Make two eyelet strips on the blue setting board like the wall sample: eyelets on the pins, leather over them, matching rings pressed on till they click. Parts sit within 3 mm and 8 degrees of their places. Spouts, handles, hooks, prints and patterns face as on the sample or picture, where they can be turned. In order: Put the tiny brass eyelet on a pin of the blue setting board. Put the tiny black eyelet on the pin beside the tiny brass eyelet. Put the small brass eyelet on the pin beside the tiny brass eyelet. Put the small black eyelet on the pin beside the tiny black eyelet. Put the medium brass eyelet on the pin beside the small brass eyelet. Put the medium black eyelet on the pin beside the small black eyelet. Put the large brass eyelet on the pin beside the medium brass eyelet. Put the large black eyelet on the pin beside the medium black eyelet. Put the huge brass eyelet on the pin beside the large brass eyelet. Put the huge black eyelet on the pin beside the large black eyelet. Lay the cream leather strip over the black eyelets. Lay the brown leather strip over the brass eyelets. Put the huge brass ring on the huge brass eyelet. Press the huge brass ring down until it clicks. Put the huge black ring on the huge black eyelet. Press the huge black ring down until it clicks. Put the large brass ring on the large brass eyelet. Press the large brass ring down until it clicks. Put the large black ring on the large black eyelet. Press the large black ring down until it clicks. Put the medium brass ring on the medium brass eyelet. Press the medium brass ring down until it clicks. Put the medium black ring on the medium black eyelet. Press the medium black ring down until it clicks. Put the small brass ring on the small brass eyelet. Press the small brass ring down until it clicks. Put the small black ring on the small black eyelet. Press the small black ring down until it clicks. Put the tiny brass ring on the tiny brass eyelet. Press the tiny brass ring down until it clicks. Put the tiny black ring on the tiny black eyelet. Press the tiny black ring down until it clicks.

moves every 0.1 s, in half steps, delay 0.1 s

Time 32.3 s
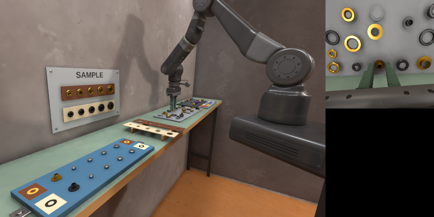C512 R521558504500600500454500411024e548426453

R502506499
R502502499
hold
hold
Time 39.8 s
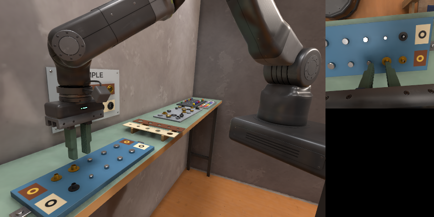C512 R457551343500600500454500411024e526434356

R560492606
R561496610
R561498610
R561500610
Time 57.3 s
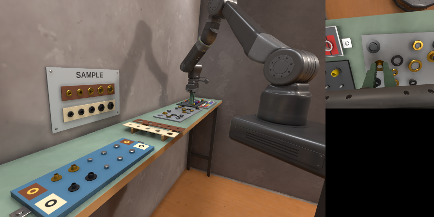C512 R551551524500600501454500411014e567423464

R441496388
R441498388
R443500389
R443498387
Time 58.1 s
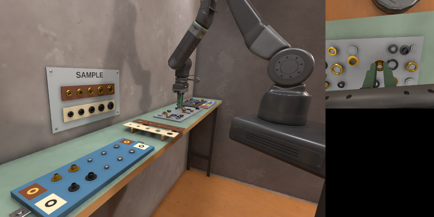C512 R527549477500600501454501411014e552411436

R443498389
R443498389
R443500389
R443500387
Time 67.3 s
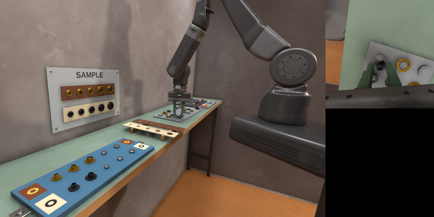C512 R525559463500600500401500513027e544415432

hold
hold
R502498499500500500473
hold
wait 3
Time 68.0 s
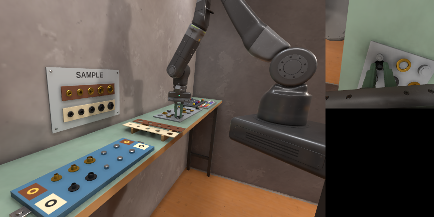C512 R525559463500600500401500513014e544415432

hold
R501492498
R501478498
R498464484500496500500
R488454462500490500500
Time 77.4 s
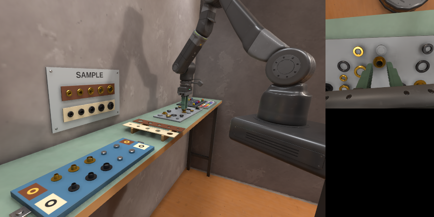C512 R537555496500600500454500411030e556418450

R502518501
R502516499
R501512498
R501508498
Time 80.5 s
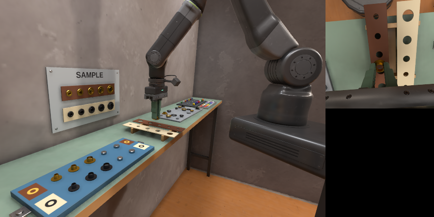C512 R496549417501600501454501411017e539410400

R440498386
R440498386
R440498386
R440500386
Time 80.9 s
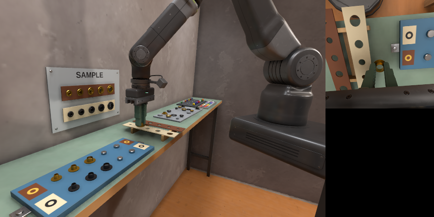C512 R483549393501600501454501411017e535414385

R443500387
R443500389
R448504398
R456512414
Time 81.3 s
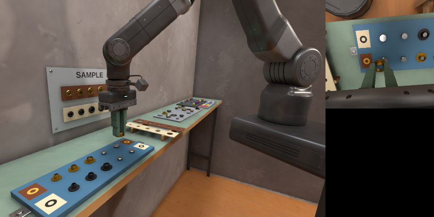C512 R470550368501600501454501411017e531420371

R469518440
R484524471
R495520491
R500510500
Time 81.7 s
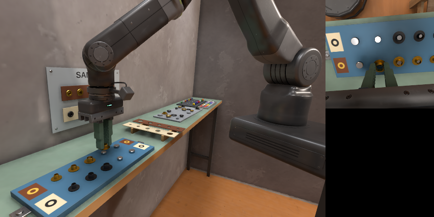C512 R464554357501600500454501411017e528427364

hold
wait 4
R503498503
hold
hold
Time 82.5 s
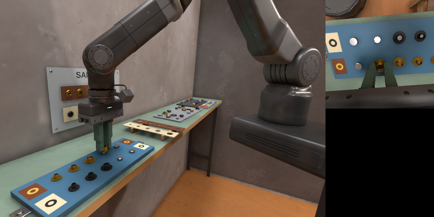C512 R464555358500600500454500411017e527428363

hold
R500504500
R498510501
R498514501
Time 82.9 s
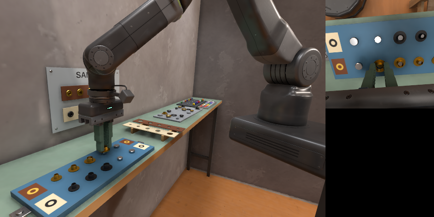C512 R464556358501600500454500411017e527428363

R500514500
R502510501
R502506501
hold
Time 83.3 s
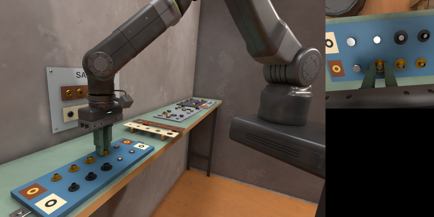C512 R464558358500600500454500411017e525430363

hold
R502502501500500500512
hold
hold
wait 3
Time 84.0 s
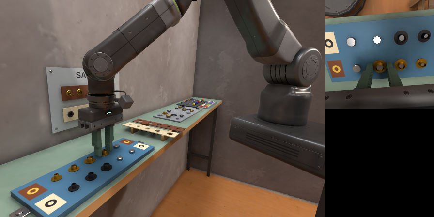C512 R464558358500600500454500411029e525430363

R501490502
R501476502
R509462516
R523456546
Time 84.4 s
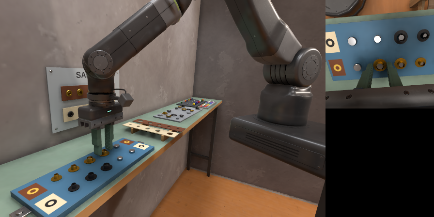C512 R464556358500600500454500411029e526429363

R533464578
R542480603
R550492615
R553498618
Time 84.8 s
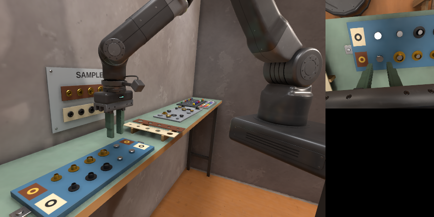C512 R470550373500600500454500411029e531420372

R552498616
R550498617
R550500617
R550500617
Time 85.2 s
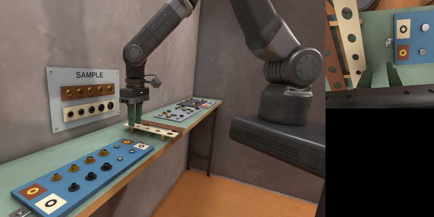C512 R481549398500600500454500411029e533415386

R552498616
R552498616
R552498616
R552498616
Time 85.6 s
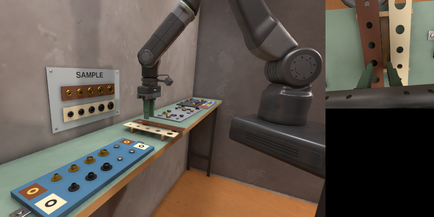C512 R492549423500600500454500411029e536412402

R552498616
R550500617
R550500617
R552498616
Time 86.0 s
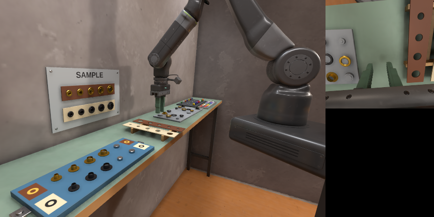C512 R502549448500600500454500411029e541412417

R552498616
R552498616
R550498617
R552498615
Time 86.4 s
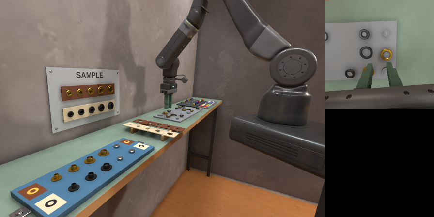C512 R513549474500600500454500411029e546414433

R552498615
R552498615
R552498615
R550498617
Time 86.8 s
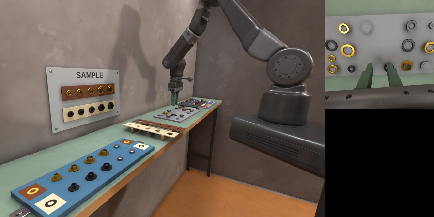C512 R523549499500600500454500411029e552419448

R550500615
R549500613
R547502603
R540510587
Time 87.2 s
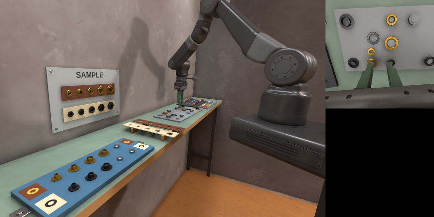C512 R534549524500600500454500411029e558426462

R526520559
R514524529
R505520509
hold
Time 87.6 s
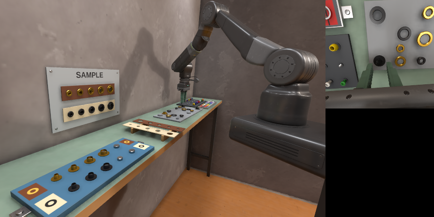C512 R540553537500600500454500411029e561434470

hold
hold
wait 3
R501500496
hold
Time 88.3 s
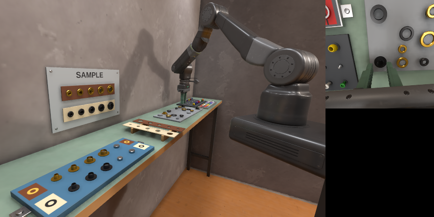C512 R540554538500600500454500411029e561435471

R499498496
hold
hold
R504506499
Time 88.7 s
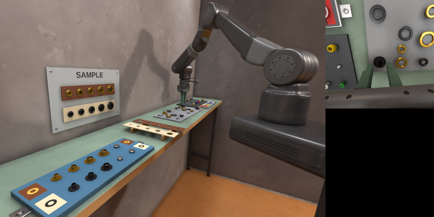C512 R540554537500600500454500411029e561434471

R504514499
R502518499
R499516498
R501510498
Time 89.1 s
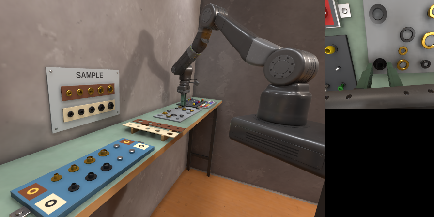C512 R540557537501600500454500411029e560436472

R501506498
hold
hold
hold
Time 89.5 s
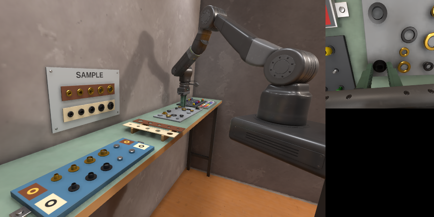C512 R540559537500600500454500411029e560437472

R500498500501500502471
hold
R502498499500500500500
R501498498
hold
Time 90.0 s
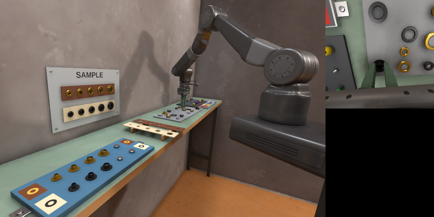C512 R540559537500600500454500411017e560437472

hold
R499490498
R499476498
R495460483
R488452454
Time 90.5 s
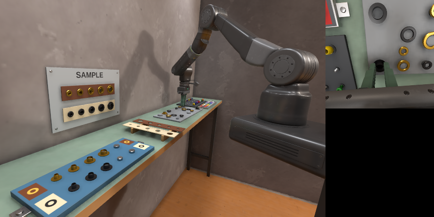C512 R540557537500600500454500411017e560436471

R474458420
R466476395
R460492380
R460498376
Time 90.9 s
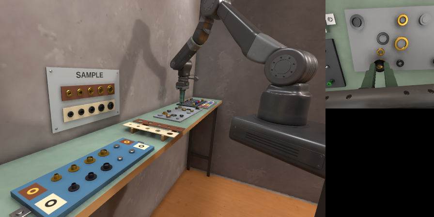C512 R535549522500600501454501411017e559425461

R460498376
R461500378
R459500378
R459498378
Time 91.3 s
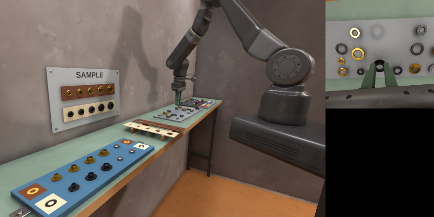C512 R526549496500600501454501411017e553417446

R461498378
R461500378
R461500378
R461498378
